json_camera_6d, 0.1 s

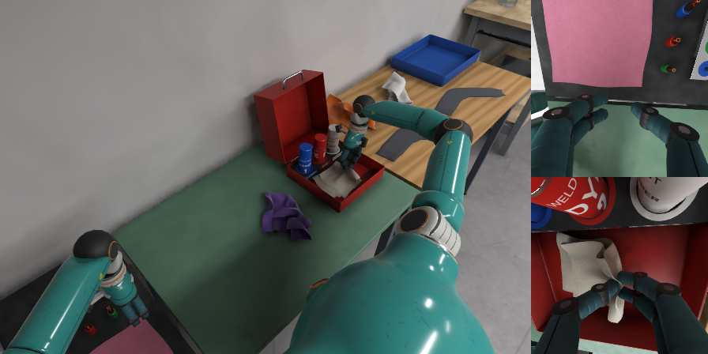R 291 -42 1304, -10 79 61, 72 -36 59, 0, tips 0 -9 143, 12 5 145, -12 4 145. L -303 299 827, 3 71 70, -69 -49 53, 28, tips 0 23 146, 12 -22 147, -12 -22 147. Base. Camera 948, -2 -71 -70
{"right": {"position": [0.291, -0.042, 1.304], "rotation": [-0.687, -0.498, 0.529, 0.719, -0.364, 0.592], "gripper": 0.000, "thumb": [0.000, -0.009, 0.143], "index": [0.012, 0.005, 0.145], "middle": [-0.012, 0.004, 0.145]}, "left": {"position": [-0.303, 0.299, 0.827], "rotation": [-0.724, 0.499, -0.476, -0.689, -0.493, 0.531], "gripper": 0.028, "thumb": [0.000, 0.023, 0.146], "index": [0.012, -0.022, 0.147], "middle": [-0.012, -0.022, 0.147]}, "base": [0.000, 0.000, 0.000]}

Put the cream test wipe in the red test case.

{"right": {"position": [0.305, -0.043, 1.321], "rotation": [-0.687, -0.500, 0.527, 0.717, -0.351, 0.602], "gripper": 0.000, "thumb": [0.000, 0.001, 0.138], "index": [0.012, -0.001, 0.142], "middle": [-0.012, -0.004, 0.141]}, "left": {"position": [-0.303, 0.299, 0.827], "rotation": [-0.724, 0.499, -0.477, -0.689, -0.493, 0.531], "gripper": 0.029, "thumb": [0.000, 0.023, 0.146], "index": [0.012, -0.022, 0.147], "middle": [-0.012, -0.022, 0.146]}, "base": [0.000, 0.000, 0.000]}
